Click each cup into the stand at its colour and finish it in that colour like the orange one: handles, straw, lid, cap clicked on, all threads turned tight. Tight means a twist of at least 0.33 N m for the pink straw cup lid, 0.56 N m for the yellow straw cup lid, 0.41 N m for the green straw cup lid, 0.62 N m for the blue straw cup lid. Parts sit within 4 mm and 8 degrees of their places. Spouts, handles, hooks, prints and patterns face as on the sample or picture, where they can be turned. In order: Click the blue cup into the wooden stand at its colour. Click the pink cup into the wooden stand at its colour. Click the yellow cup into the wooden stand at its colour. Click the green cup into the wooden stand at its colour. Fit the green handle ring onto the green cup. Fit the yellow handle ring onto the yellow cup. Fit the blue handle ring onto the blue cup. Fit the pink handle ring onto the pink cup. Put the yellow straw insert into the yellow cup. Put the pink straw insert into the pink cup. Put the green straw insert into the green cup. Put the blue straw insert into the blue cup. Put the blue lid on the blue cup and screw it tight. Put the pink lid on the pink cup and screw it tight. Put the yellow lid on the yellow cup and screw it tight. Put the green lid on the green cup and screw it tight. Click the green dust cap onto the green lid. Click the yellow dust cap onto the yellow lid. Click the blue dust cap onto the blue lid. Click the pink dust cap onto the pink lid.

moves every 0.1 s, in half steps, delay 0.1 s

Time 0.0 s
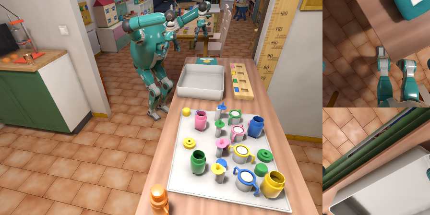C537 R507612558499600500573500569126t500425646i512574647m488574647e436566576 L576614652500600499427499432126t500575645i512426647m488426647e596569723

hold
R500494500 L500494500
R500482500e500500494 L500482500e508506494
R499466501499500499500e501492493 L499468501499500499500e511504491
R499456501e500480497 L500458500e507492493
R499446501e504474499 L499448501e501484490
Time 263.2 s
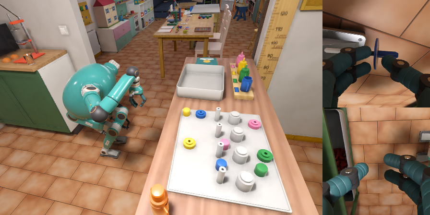C537 R448667482499600500402499521019t500481645i512517646m488518646e404642432 L377833609520591464597485517012t500515645i512486647m488486646e332717655

hold
hold
hold
hold
hold
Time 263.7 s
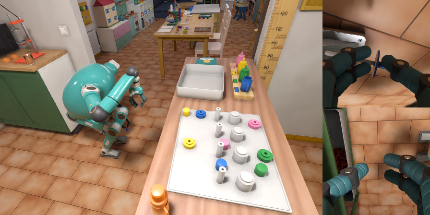C537 R448667482499600500402499521019t500481645i512517646m488518646e404642432 L377834609520591464597485517012t500515645i512486647m488486646e332718655

hold
hold
hold
hold
hold
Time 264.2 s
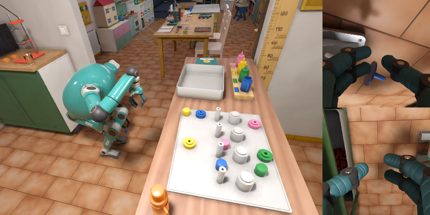C537 R448667482499600500402499521019t500481645i512517646m488518646e404642432 L377834609520591464597485517012t500515645i512486647m488486646e332718655

Lt500499500i500502500m500501500
Lt500495500i500505500m500504500
Li500505500
Lt500495500i500505500m500504500
Lt500495500i500506500m500504500
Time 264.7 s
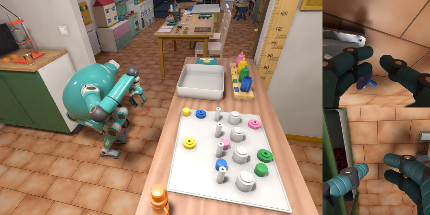C537 R448667482499600500402499521019t500481645i512517646m488518646e404642432 L377834609520591464597485517006t500512645i512489647m488489646e332718655

Lt500495500i500506500m500504500
Lt500496500m500504500
Lm500504500
Lt500497499i500503499m500502500
Lt500494497i500506497m500504498
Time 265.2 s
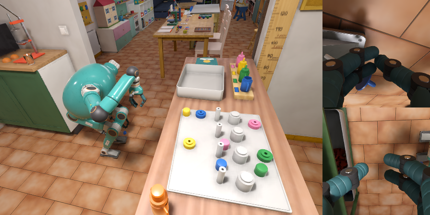C537 R448667482499600500402499521019t500481645i512517646m488518646e404642432 L377834609520591464597485517000t500506646i512495647m488494646e332718655

Lt500492497i500506497m500505498
Lt500496498i500503498m500502499
Lt500498499i500502499m500501500
hold
hold
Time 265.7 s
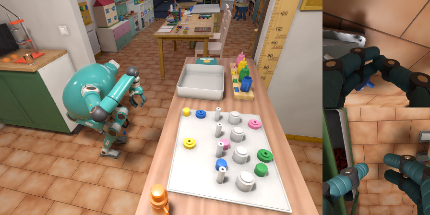C537 R448667482499600500402499521019t500481645i512517646m488518646e404642432 L377834609520591464597485517000t500504645i512496646m488495646e332718655

hold
hold
hold
hold
hold
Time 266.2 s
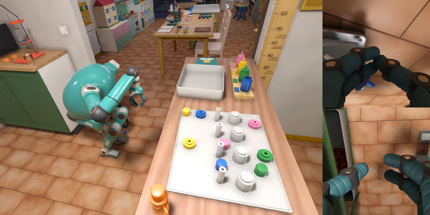C537 R448667482499600500402499521019t500481645i512517646m488518646e404642432 L377834609520591464597485517000t500505645i512496646m488495646e332718655

hold
hold
hold
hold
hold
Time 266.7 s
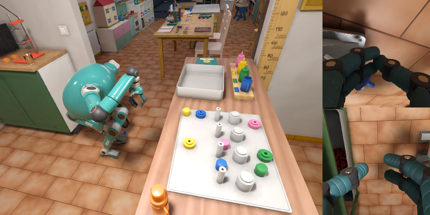C537 R448667482499600500402499521019t500481645i512517646m488518646e404642432 L377834609520591464597485517000t500505645i512496646m488495646e332718655

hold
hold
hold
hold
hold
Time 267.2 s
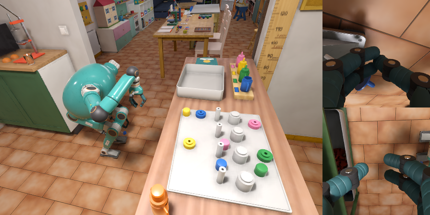C537 R448667482499600500402499521019t500481645i512517646m488518646e404642432 L377834609520591464597485517000t500505645i512496646m488495646e332718655

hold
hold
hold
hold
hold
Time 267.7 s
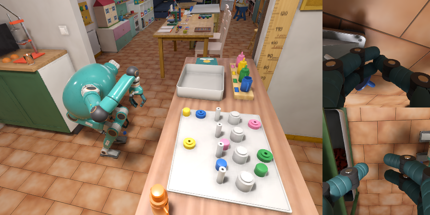C537 R448667482499600500402499521019t500481645i512517646m488518646e404642432 L377834609520591464597485517000t500505645i512496646m488495646e332718655

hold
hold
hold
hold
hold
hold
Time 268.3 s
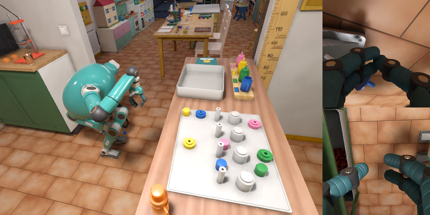C537 R448667482499600500402499521019t500481645i512517646m488518646e404642432 L377834609520591464597485517000t500505645i512496646m488495646e332718655

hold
R500494500
R500486500e497488500 Le508496500
R499480501e493478501 L500502500e516492499
R499474501500500497500e493472501 Le520492498
R500472500e494470503 L497502500e521490496
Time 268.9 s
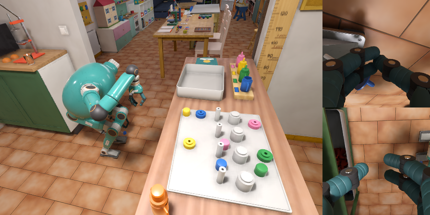C537 R448664482500600500402500521019t500481645i512517646m488518646e404640432 L377834609521591464597485517000t500505645i512496646m488495646e334717655

R500466500e496464504 Le527486497
R500462500e496460504 L499502501500502500500e533486494
R500460500e496460504 L499502501e537486493
R500462500e496460504 Le541484494
R501462499e496460504 Le545484493
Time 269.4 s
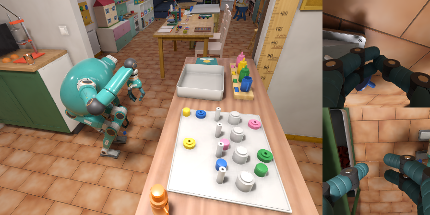C537 R448655482500600500402500521019t500481645i512517646m488518646e402630433 L377834609521591463597485517000t500505645i512496646m488495646e342713653

R501464499e496460504 Le547486492
R500468500e496464504 L500500503e546486490
R500472500e497470503 Le543488487
R500476500e498474504 L501498501e536490486
R500482500e500480503 L501498499500500500500e527492488
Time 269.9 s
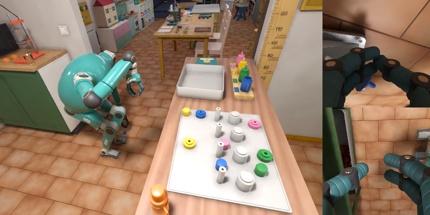C537 R448645482500600500402500521019t500481645i512517646m488518646e401620434 L377834609521591464597485517000t500505645i512496646m488495646e354710651

R501488499e500488503 Le517496492
R501496499500500503500e501494501
Re501498501 L500500500
R499498501500500500500
hold
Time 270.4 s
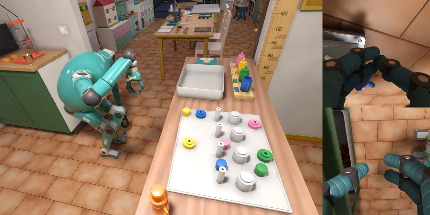C537 R448643482499600500402499521019t500481645i512517646m488518646e401617434 L377834609521591464597485517000t500505645i512496646m488495646e358709649

R500498500
hold
L497498494501492510500t500501500i500499500m500498500
L495494489501482518500t500509500i500491500m500492500
L495494486501476524500t500514500i500486500m500487500
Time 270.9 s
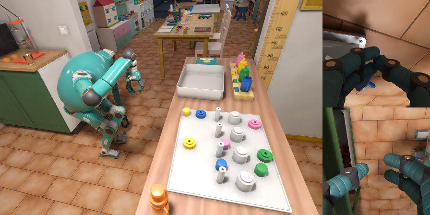C537 R448642482499600500402500521019t500481645i512517646m488518646e401617434 L377834609519592465597487519000t500505645i512496646m488495646e357708649

L495494491501476527500t500514500i500486500m500488500
L496494490501474527500
L496496490499474525500
L495498491498474527500e510504496
L499498493495476527500e520504501
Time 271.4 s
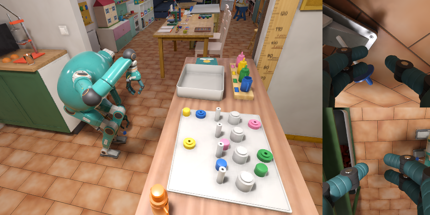C537 R448642482499600500402500521019t500481645i512517646m488518646e401617434 L375832606504594467590510541021t500520645i512481646m488482646e350708644

L496498493495476527500
L495496491494474525500
L495498491494474525500
L495500491492474527500
L495500489491476525500
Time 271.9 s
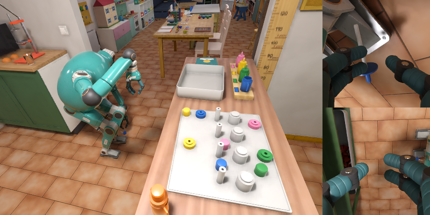C537 R448642482500600500402500521019t500481645i512517646m488518646e401617434 L373831603488591460570536561022t500520645i512481646m488481646e355710643

L493500487491478522500
L493504487494486514500
L500500500500500500500
hold
hold
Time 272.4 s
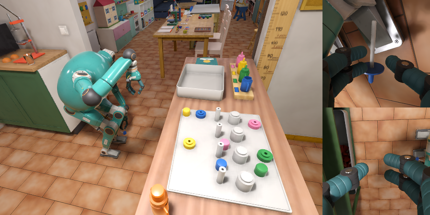C537 R448642482499600500402500521019t500481645i512517646m488518646e401617434 L372832601483587453557547567022t500520645i512481646m488481646e358711641

hold
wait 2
L503498500
L508492500
L517486501
L524484491504500502500
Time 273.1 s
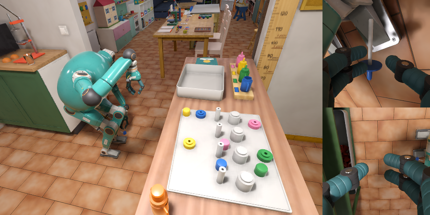C537 R448642482500600500402500521019t500481645i512517646m488518646e401617434 L373830601483587454558546567022t500520645i512481646m488481646e357711642

L529486481511498503500
L531490471515496505500
L528494465518496505500
L524500464518498505500
L521506464520496506500
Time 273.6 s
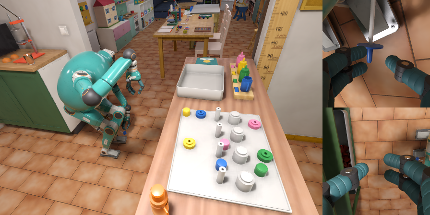C537 R448642482500600500402500521019t500481645i512517646m488518646e401617434 L381828594480592466555539574022t500520645i512481646m488481646e359712639

L518516467518496505500
L511524471515498505500
L501530477
L496534481504500502500
L493530490
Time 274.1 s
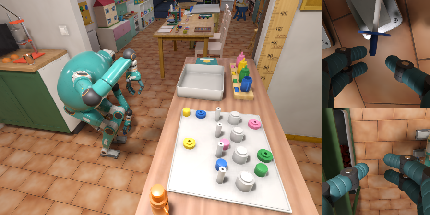C537 R448642482500600500402500521019t500481645i512517646m488518646e401617434 L383835587477594476552532579022t500520645i512481646m488481646e368715626

L495520494
L496510498
hold
hold
L500500503500496500500
L501500504500494500500
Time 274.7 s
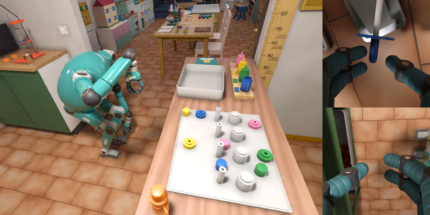C537 R448642482500600500402500521019t500481645i512517646m488518646e401617434 L382837586477594476552532579022t500520645i512481646m488481646e371715622

L504500507500492500500
L505500511500488500500
L507500516500482500500
L509500519500478500500
L509500524500476500500
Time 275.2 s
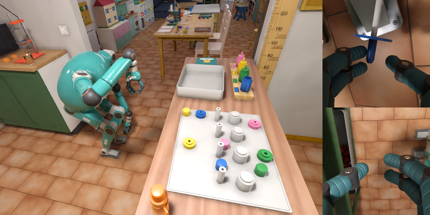C537 R448642482500600500402500521019t500481645i512517646m488518646e401617434 L383837589480595474543532584022t500520645i512481646m488481646e370715624

L508500526500474500500
L508500529500470500500
L506500530500468500500
L503500533501468499500
L503500533501468499500
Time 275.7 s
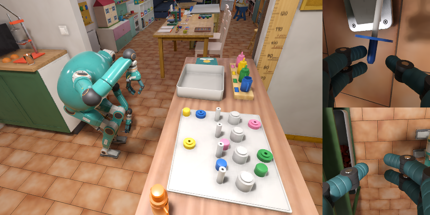C537 R448642482500600500402500521019t500481645i512517646m488518646e401617434 L386837596487594470520532593022t500520645i512481646m488481646e366714629

L500500533500468500500
L499500531499468499500
L496500531500470500500
L496500528500472500500
L495500524500476500500
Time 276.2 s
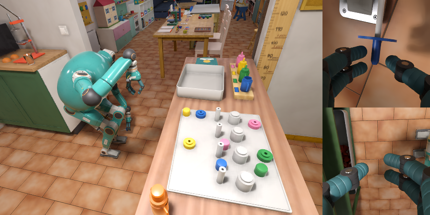C537 R448642482500600500402500521019t500481645i512517646m488518646e401617434 L386837605497595468491532594022t500520645i512481646m488481646e360713633

L494500522500478500500
L495500518500480500500
L495500513500486500500
L496500507500490500500
L497500506500494500500
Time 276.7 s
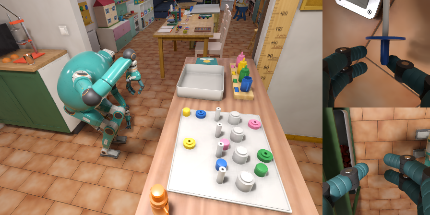C537 R448642482500600500402500521019t500481645i512517646m488518646e401617434 L385837610503595468473532591022t500520645i512481646m488481646e356712635

hold
hold
hold
hold
hold
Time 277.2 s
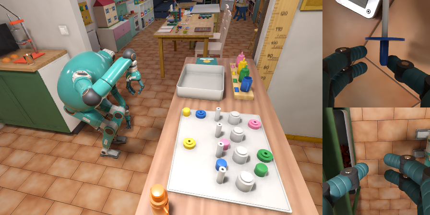C537 R448642482500600500402500521019t500481645i512517646m488518646e401617434 L385837611504595468471532590022t500520645i512481646m488481646e356712635

hold
hold
hold
hold
hold
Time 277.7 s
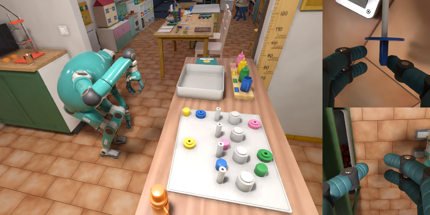C537 R448642482500600500402500521019t500481645i512517646m488518646e401617434 L385837611504595468471532590022t500520645i512481646m488481646e356712635

hold
hold
hold
L494490503i500501500m500501500
L490478504501498499500t500499500
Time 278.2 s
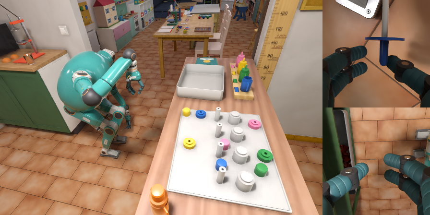C537 R448642482500600500402500521019t500481645i512517646m488518646e401617434 L385837611504595468471532590022t500520645i512481646m488481646e354711635

L483468505504496496500t500496499i500504499m500503499
L477466502506494492500t500500501i500501500m500500501
L472470499509494489500t500497499i500503499m500502499
L468476495510492488500t500501500i500500501m500500501
L463486493512492489500t500496499i500503499m500503499
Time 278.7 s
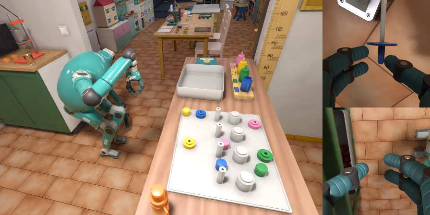C537 R448642482500600500402500521019t500481645i512517646m488518646e401617434 L380830612510596473469529591019t500519645i512483646m488483646e340707635

L462496489512492489500t500500501i500499500m500500501
L465510486510492488500t500496499i500502499m500503499
L469522485510494490500t500502501i500498501m500498501e497502450
L485532487507496493500e521512461
L495536489504498496500
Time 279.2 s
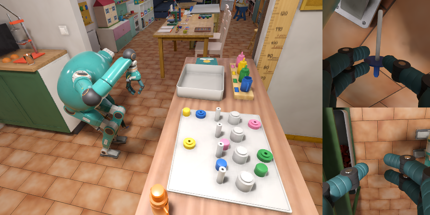C537 R448642482500600500402500521019t500481645i512517646m488518646e401617434 L370831609522596484465523591016t500517645i512484646m488484646e333705623

L500532494m500499500
L504522499
L504510502
hold
hold
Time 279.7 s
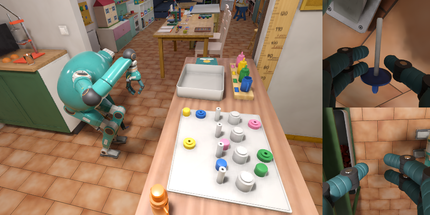C537 R448642482500600500402500521019t500481645i512517646m488518646e401617434 L370837608524596486465522591019t500518645i512483647m488483647e340708623

L500502500
L500504500
L503504500
hold
hold
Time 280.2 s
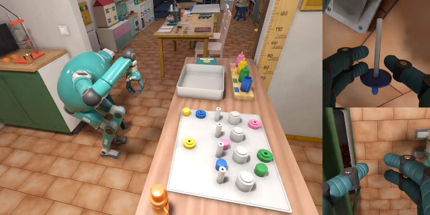C537 R448642482500600500402500521019t500481645i512517646m488518646e401617434 L371838608524596486465522591019t500519645i512483647m488482647e341709623

hold
hold
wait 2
Lt500495500i500505500m500505500
hold
Lt500495500i500505500m500505500
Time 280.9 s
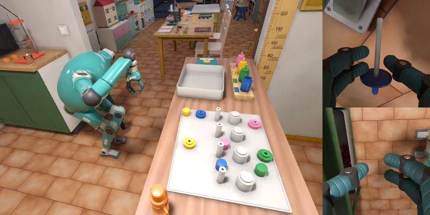C537 R448642482500600500402500521019t500481645i512517646m488518646e401617434 L370838608523596486465522591013t500515645i512485647m488485647e341709623

Lt500495500i500505500m500505500
Lt500495500i500505500m500505500
Lt500495500i500505500m500505500
Lt500495500i500505500m500505500
Lt500499499i500501499m500501499
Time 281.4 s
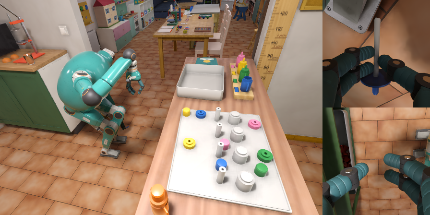C537 R448642482500600500402500521019t500481645i512517646m488518646e401617434 L370838608523596486465522591002t500510646i512491647m488491647e341709623

L500502500t500496498i500504498m500504498
Lt500493496i500506497m500506497
hold
Lt500492497
Lt500493497
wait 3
Lt500494498i500505498m500505498
Lt500496499i500504499m500504499
L500502500t500497499i500503499m500503499
L500504500t500498499i500502499
Lm500502499
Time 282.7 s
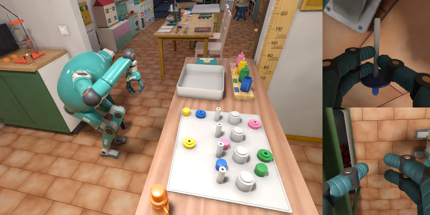C537 R448642482500600500402500521019t500481645i512517646m488518646e401617434 L370838608523596486465522591002t500509645i512491647m488491647e341709624

Lt500498499
hold
Lt500499500i500502500
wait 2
L500504500t500499500i500501500m500501500
Lt500499500i500500499m500500501
Lt500501500i500498500m500498500
Lt500503500i500497500m500497500
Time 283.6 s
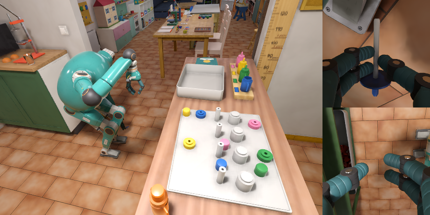C537 R448642482500600500402500521019t500481645i512517646m488518646e401617434 L370838608523596486465522591004t500510646i512490647m488489647e342709624

Lt500504499i500497500m500497499
hold
Lt500502500
Lt500496500i500505500m500505500
Li500505500m500505500
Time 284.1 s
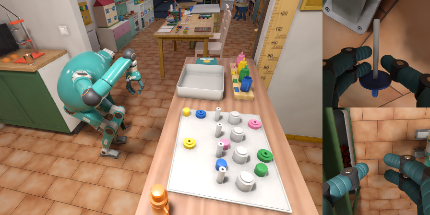C537 R448642482500600500402500521019t500481645i512517646m488518646e401617434 L370839608523596486465522591010t500514645i512487647m488487647e342709624

Li500505500
Lt500501500i500501500
Lt500497499i500503499m500502499
Lt500494497i500505498m500505498
Lt500493497m500504498
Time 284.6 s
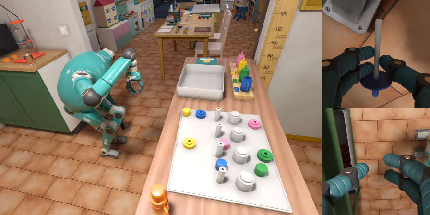C537 R448642482500600500402500521019t500481645i512517646m488518646e401617434 L370839608523596486465522591004t500512645i512490647m488490647e342709624

Lt500493497i500505498m500505498
Lt500494498
hold
hold
L498484504
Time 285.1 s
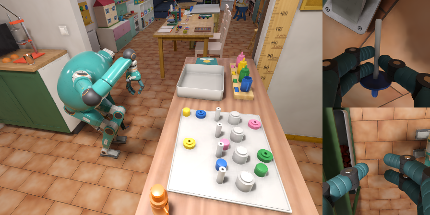C537 R448642482500600500402500521019t500481645i512517646m488518646e401617434 L370839608523596486465522591003t500511645i512491647m488491646e342709624

L497466511
L504452521500502500500
L515442530500504500500
L529432536501510501500e446468507
L544428541501516501500e460474519
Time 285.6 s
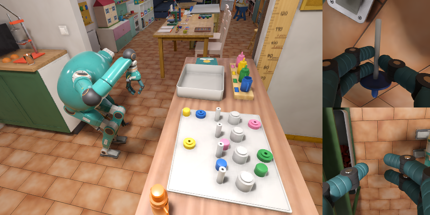C537 R448642482500600500402500521019t500481645i512517646m488518646e401617434 L373825615522596485469521592003t500511645i512491647m488491646e327701623

L559430546501522501500
L567432545501524501500
L571434540501526501500
L571436540503526503500e516500564
L574434535503528503500e526502572
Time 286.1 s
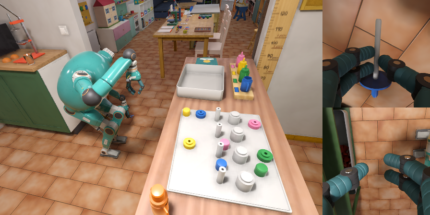C537 R448642482500600500402500521019t500481645i512517646m488518646e401617434 L389807626517597483488519597003t500511645i512491647m488491646e324699631

L575432531503530503500e533504568
L576432522503530503500e541508561
L574432518503532503500e549508558
L576430511504534502500e558508556
L578428509504534502500
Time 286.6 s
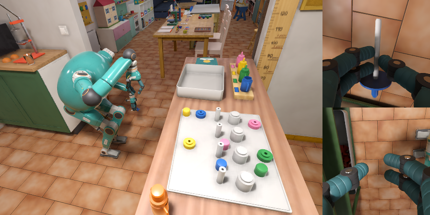C537 R448642482499600500402500521019t500481645i512517646m488518646e401617434 L409788632509598482516516597003t500511645i512491647m488491646e334700649

L576428502503534503500
L576428500504534502500
L575428498504534502500
L574426497504536502500
L574424494503536500500
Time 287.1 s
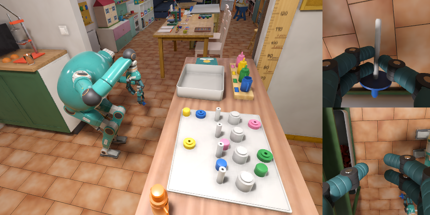C537 R448642482500600500402500521019t500481645i512517646m488518646e401617434 L432766632502599485550512586003t500511645i512491647m488491646e360702664

L571424491503536500500
L567420484506536500500
L560418479506536500500e604468534
L553414475504536499500e610442550
L545412469503536500500e613428550
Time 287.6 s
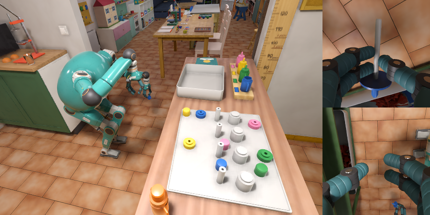C537 R448642482500600500402500521019t500481645i512517646m488518646e401617434 L448746628498599490574509567003t500511645i512491647m488491646e381698670

L537412463503534500500e611422536
L532410459504534499500e607418523
L527408456504534499500e602416512
L521408453503532500500e595416502
L519410450501532499500e588416491
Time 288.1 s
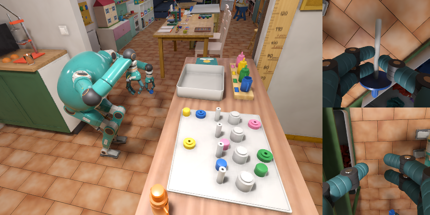C537 R448642482499600500402500521019t500481645i512517646m488518646e401617434 L457718616496600496593505537003t500511645i512491647m488491646e416672678

L517410448501532499500e581416484
L517408448501530499500e577418474
L519408450501528499500e569420468
L519410450501528499500e563420462
L519410450500526497500e556420458
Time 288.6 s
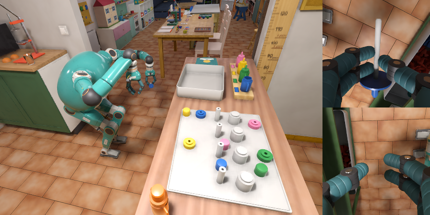C537 R448642482500600500402500521019t500481645i512517646m488518646e401617434 L461696603497600499599503512003t500511645i512491647m488491646e433654673

L517410451500524497500e548420460
L516414452501522499500e542428457
L514428459501518499500e532436461
L512442466500514497500e522444468
L508458476499508499500e513460476
